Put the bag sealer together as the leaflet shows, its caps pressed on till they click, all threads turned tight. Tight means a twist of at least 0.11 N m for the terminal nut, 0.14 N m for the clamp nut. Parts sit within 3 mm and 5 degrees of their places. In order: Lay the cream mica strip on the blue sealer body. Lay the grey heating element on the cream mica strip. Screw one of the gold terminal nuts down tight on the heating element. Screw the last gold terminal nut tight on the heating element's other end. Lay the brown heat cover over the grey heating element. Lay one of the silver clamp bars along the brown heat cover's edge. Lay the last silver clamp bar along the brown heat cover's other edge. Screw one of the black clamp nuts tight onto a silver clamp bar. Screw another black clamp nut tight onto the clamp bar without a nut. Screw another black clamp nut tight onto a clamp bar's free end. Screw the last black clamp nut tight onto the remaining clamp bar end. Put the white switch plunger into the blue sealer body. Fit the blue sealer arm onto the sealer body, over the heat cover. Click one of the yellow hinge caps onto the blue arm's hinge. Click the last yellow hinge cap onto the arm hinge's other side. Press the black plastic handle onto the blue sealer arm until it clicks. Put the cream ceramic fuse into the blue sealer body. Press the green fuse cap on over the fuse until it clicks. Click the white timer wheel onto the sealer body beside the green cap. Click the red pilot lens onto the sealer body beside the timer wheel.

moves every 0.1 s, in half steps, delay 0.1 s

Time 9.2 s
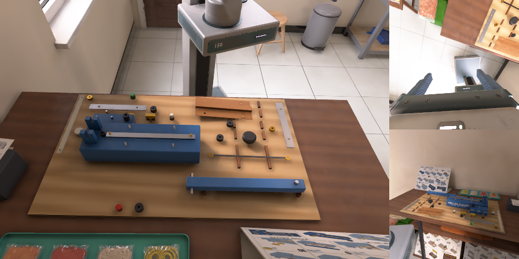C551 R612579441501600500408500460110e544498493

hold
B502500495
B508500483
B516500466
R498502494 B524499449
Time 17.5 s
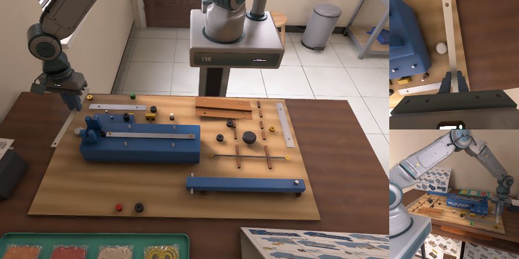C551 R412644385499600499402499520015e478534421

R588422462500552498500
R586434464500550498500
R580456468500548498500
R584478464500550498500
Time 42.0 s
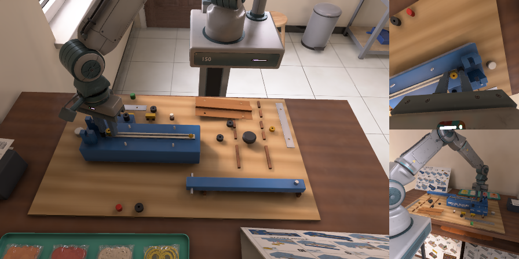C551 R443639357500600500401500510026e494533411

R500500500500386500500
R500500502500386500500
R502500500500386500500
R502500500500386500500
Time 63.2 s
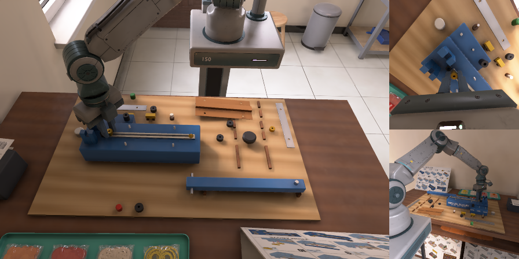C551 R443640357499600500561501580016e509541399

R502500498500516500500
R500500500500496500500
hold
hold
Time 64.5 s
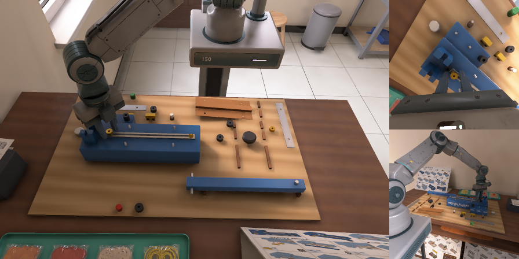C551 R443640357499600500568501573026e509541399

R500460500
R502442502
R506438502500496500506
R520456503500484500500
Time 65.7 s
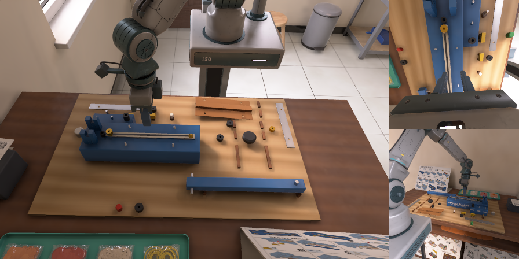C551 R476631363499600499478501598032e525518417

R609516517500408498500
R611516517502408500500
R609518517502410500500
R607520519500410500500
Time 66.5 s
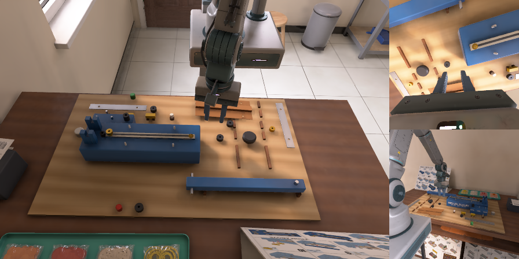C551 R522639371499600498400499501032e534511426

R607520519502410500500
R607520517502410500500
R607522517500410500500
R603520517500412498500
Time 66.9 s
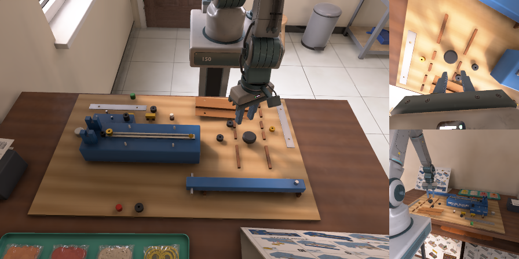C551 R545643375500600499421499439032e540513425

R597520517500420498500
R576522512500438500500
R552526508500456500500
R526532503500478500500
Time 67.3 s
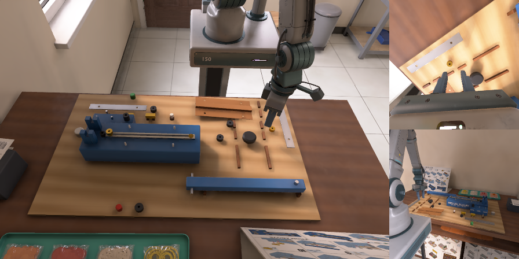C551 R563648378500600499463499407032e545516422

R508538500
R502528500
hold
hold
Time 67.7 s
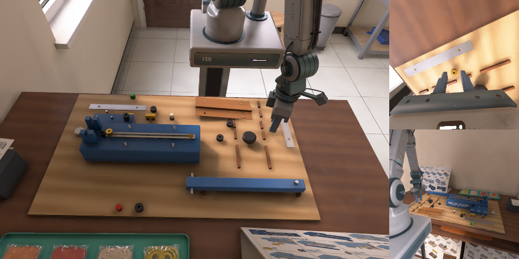C551 R565654379500600499468499405032e547519419

hold
R498510500
R498518500
R498520500500498500500
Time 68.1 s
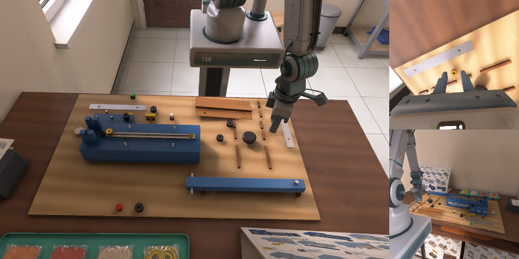C551 R565655379500600499468499405032e547520418

R500514500
hold
R500502500
hold
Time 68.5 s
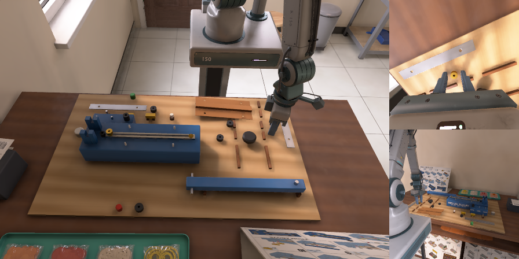C551 R565658379500600499469499405032e548521416

hold
R500500500500500500476
hold
hold
hold
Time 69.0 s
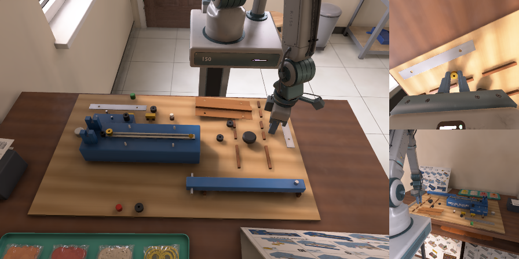C551 R565658379500600499469499405017e548521416

R500496500
R498482500
R492468500500496500500
R472460493500482500500
R449458484500468500500
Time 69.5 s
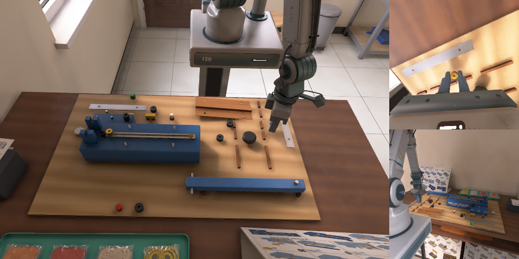C551 R564653378500600499472499404017e544518419

R419460474500450500500e431480513
R401462469500438500500e419486510
R392466465500432500500e412492508
R388470465500430500500e412496508
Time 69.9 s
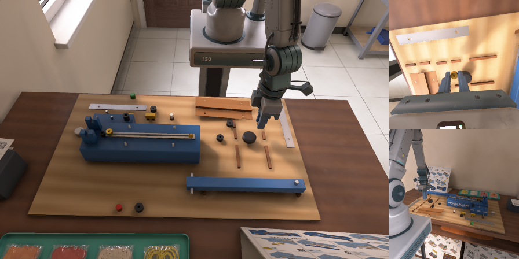C551 R547645373500600499509499400017e528514422

R388472465500428500500
R390472465500428500500
R390472465500428500500
R390474465500428500500
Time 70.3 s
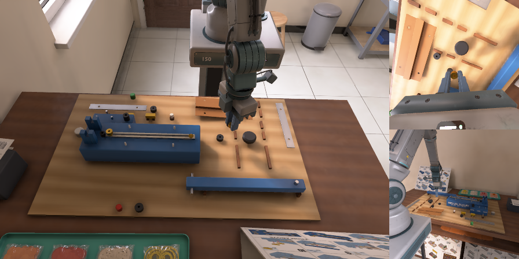C551 R523639365500600499558499418017e510515424

R397476469500434500500
R411482474500444502500
R437496481500458502500
R463508486500474500500
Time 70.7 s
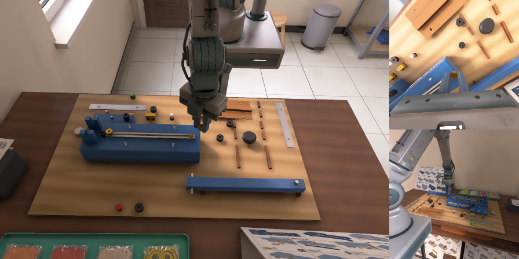C551 R503635358500600499587500451017e497518425

R484510493500488500500
hold
hold
hold
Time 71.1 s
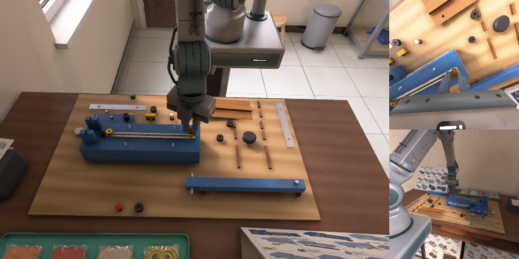C551 R499636357500600499591500459017e495520424

R500502500
R500504500
R500506500
R500508500
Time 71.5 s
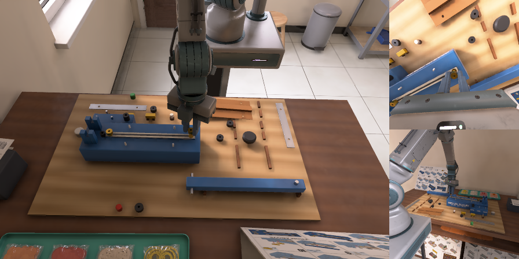C551 R499637357500600499591500458017e495520424

R500510500
R500508500
R500506500
R500504500
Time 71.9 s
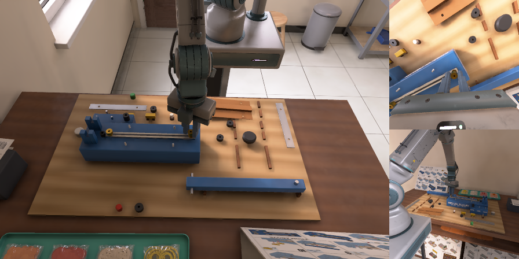C551 R499638357500600500591500458017e495521423

R500504500
R500502500
hold
hold
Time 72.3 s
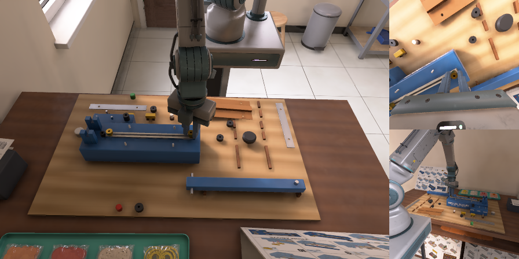C551 R499639357500600500591500458017e495521423

R500500500498528500500
R500500500498558500500
R500500500500588500500
R500500500500608500500
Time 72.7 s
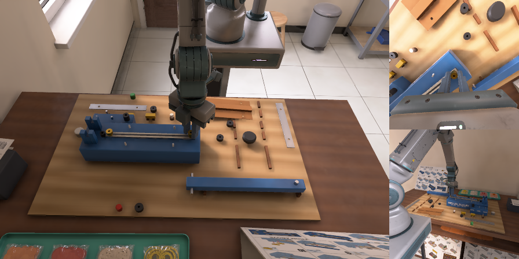C551 R499639357500600499569499428017e499520422

R500500500500618500500
R500500500500620500500
R500500500500620500500
R500500500500620500500
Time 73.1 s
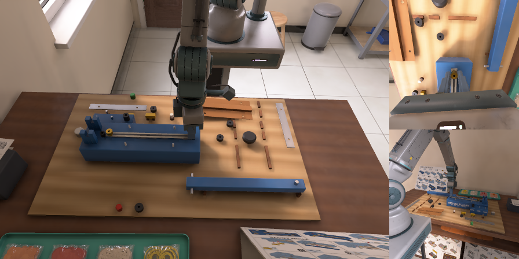C551 R499639357500600499490499401017e507519420

R500500500500622500500e545498488
R500500500500622500500
R500500500500620500500
R500500500500620500500
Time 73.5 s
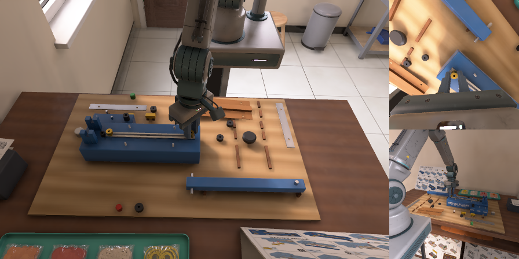C551 R499639357500600499417499445017e516518418

R500500500500620500500
R500500500500620500500
R500500500500620500500
R500500500500622500500
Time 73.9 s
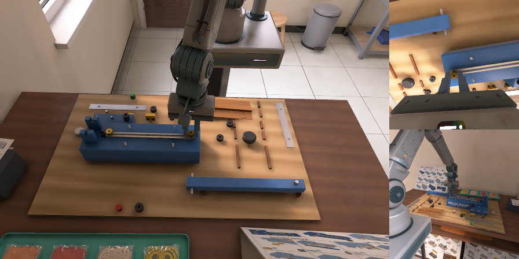C551 R499639357500600500404500528017e524519416

R500500500498622500500
R500500500498620500500
R500500500500620500500e547514486
R500500500500620500500
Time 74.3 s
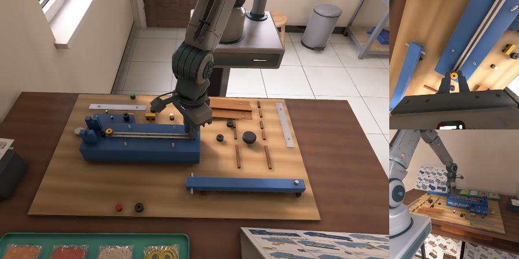C551 R500639357500600499461501592017e533521414

R500500500500620500500
R500500500500620500500
R500500500500622500500
R500500500500622500500
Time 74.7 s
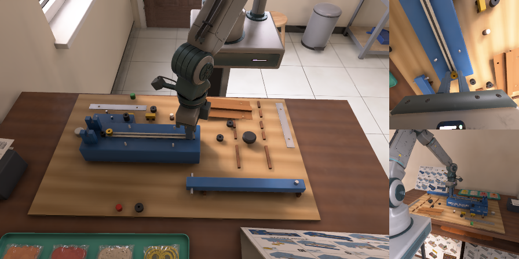C551 R500639357500600499546501589017e542525411

R500500500500620500500
R500500500500620500500
R500500500500622500500
R500500500500618500500e545534486
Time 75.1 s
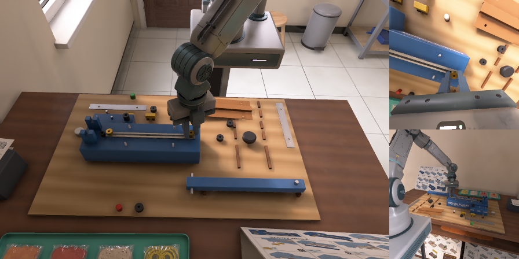C551 R500639357500600499598500521017e550530408

R500500500500606500500
R500500500500588500500
R500500500500552500500
hold
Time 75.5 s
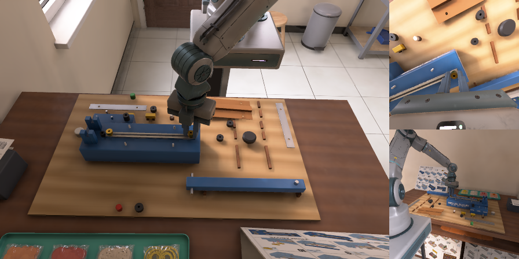C551 R500639357500600499592500460017e557535406

R500500500500502500500
hold
R500500500500496500510
R500500500500468500509
R500500500500436500500
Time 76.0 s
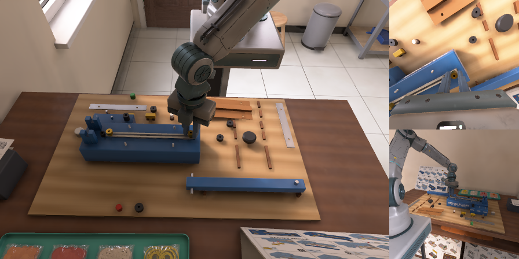C551 R500639357500600499593500462027e556534407

R500498502500410500500
R498500502500394500500
R500500500500388500500
R500500500500386500500
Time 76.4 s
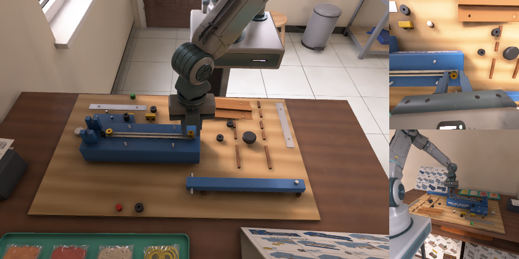C551 R500639357500600499596500529026e548529409

R500498500500386500500
R500498500500386500500e465480510
R500500500500386500500
R500500500500386500500
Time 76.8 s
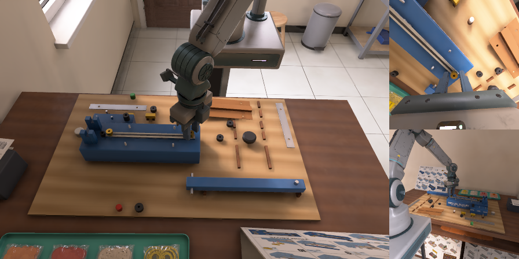C551 R500639357500600499544501590026e541524411

R498500500500386500500
R498500500500386500500
R500500500500388500500
R500500500500388500500
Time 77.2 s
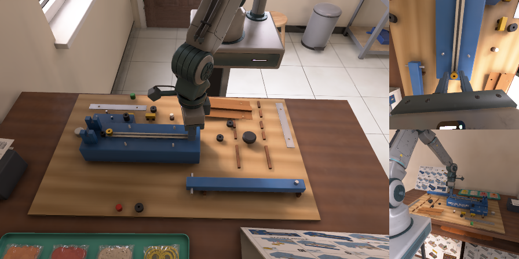C551 R499639357500600499463501593026e532521414

R500498502500386500500
R500500500500386500500
R500500500500386500500
R500500500500386500500
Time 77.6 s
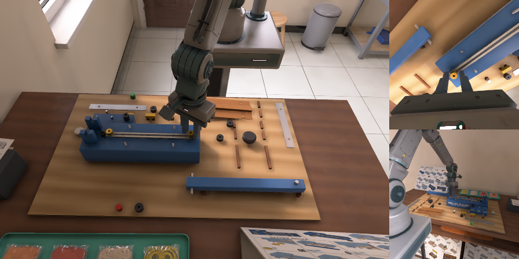C551 R499639357500600499407500536026e523519416

R500500500500386500500
R500500500500388500500
R500500500500388500500
R500498500500386500500e472498509
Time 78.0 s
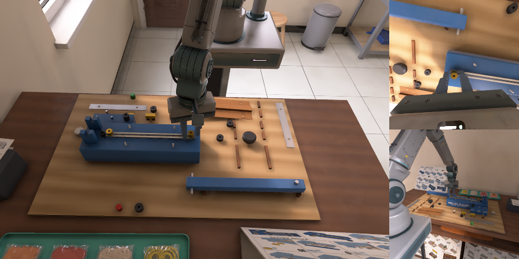C551 R499639357500600499411500455026e515518418

R500498500500386500500
R500500500500386500500
R500502500500386500500
R500500500500390500500
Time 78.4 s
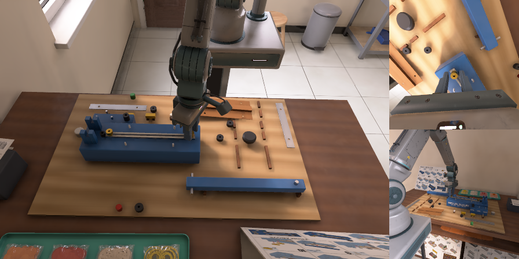C551 R499639357500600499473499404026e508519420

R500500500500408500500
R500500502500434500482
R500500500500486500500
R500500500500538500500
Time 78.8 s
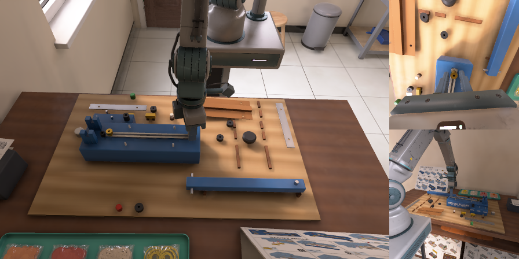C551 R499639357500600500530500405017e504519421

R500500500500580500500
R500500500500604500500
R500500500500614500500
R500500500500614500500
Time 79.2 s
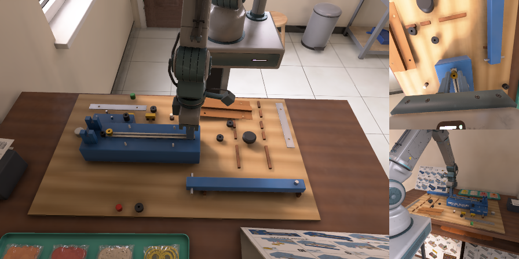C551 R499639357500600499471500404017e510519419

R500500500500614500500
R500500500500614500500
R500500500500614500500
R500500500500612500500
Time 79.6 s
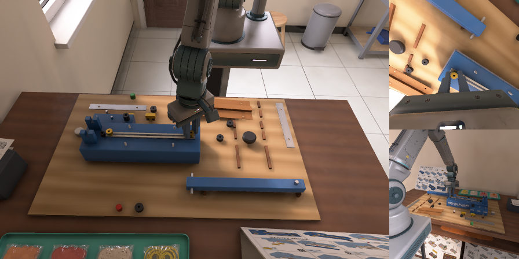C551 R499639357500600499410500457017e518518418

R500500500500612500500
R500500500500614500500
R500500500500614500500
R500500500500614500500e545510486
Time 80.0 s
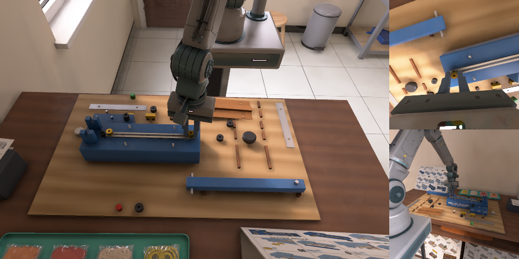C551 R500639357500600499407500537017e525519416

R500500500500614500500
R500500500500614500500
R500500500500614500500
R500500500500614500500
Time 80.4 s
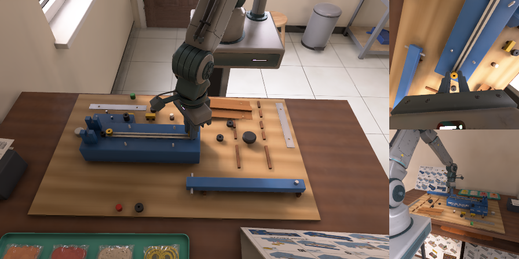C551 R500639357500600499465501594017e534522413

R500500500500612500500
R500500500500612500500
R500500500500614500500
R500500500500614500500
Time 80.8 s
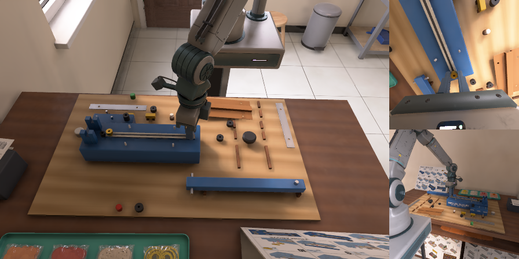C551 R500639357500600499545501589017e543525411

R500500500500614500500
R500500500500614500500e545528486
R500500500500614500500
R500500502500610500500
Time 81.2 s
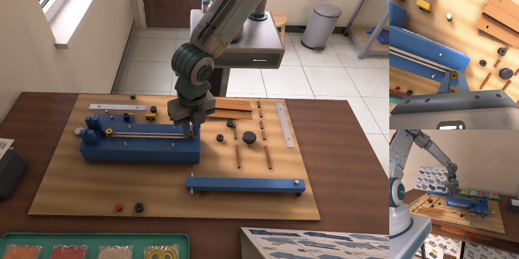C551 R500639357500600499596500527017e551531408

R500500502500600500500
R500500502500582500500
R500500500500548500500
R500500500502518500500
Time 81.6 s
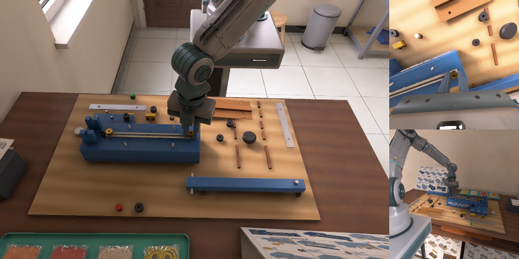C551 R500639357500600499592500462017e556535406

hold
R500500500500500500500
hold
R500500500500494500510
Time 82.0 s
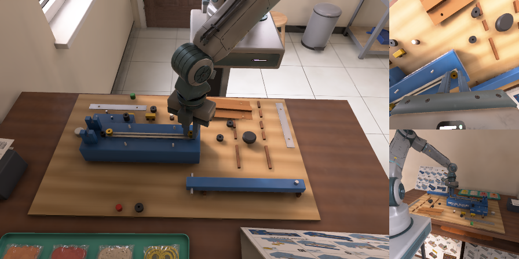C551 R500639357500600499591500459017e557535406

R500500500500468500509
R500500502500436500500
R500500502500408500500e474478509
R500500500500394500500
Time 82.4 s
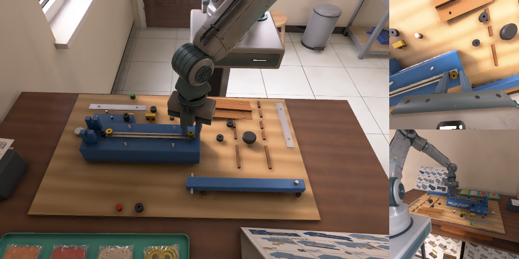C551 R500639357500600500599500489026e553532407

R500498500500388500500
R498498500500386500500
R498500502500386500500
R500500500500386500500
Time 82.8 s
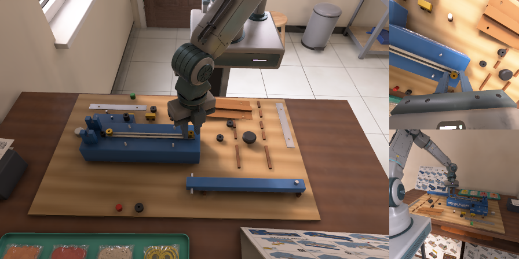C551 R500639357499600499576501565026e545526410

R500500500500386500500
R500500500500386500500
R500498500500386500500
R500498500500388500500e465488510
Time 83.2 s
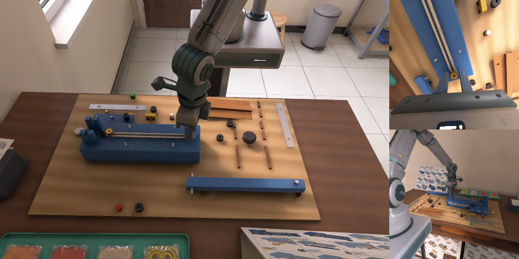C551 R500640357499600499503501600026e536522413

R500500500500388500500
R500500500500386500500
R500500500500386500500
R500500500500386500500
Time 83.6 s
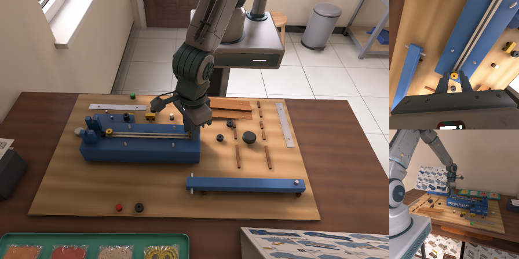C551 R500639357500600499429501570026e528520415

R500500500502386500500
R500498500502386500500
R500500500500388500500
R500500500500388500500
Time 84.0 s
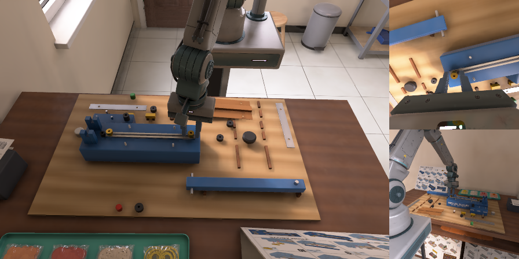C551 R500639357500600499400500494026e520519417

R500500502500386500500
R500500500500386500500
R500500500500386500500
R500500500500386500500
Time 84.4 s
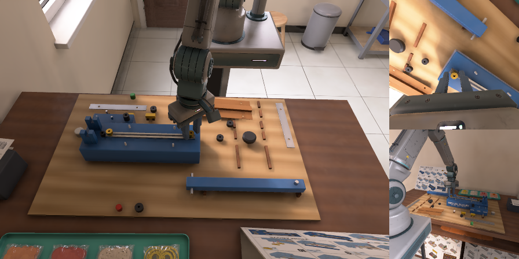C551 R500639357500600499436499423026e512519419

R500500500500386500500
R500500500500390500500e470502507
R500500500500408500500
R500500500500436500482
